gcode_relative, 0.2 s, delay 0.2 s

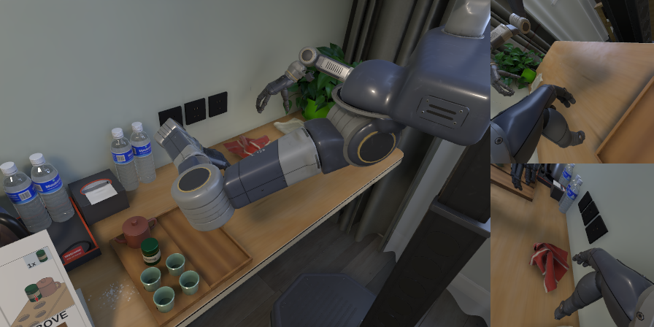R 583 -201 912, 2 2 -100, 56 83 3, 96, tips 15 -12 123, 21 106 124, 4 106 125, -13 107 122, -28 104 102. L 470 221 847, 13 -7 -99, 40 92 -2, 59, tips 15 -10 124, 24 -84 125, 6 -84 125, -10 -40 66, -22 -39 60. Base. Camera -76 690 1472, 53 -59 -61, -72 -69 4

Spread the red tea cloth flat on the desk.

T1 G91 G1 X1.9 Y0.6 Z-27.9 A0.1 B-0.1 C0.5 S96.0
T2 G91 G1 X28.3 Y-38.4 Z0.8 A-2.0 B-4.2 C3.6 S59.0
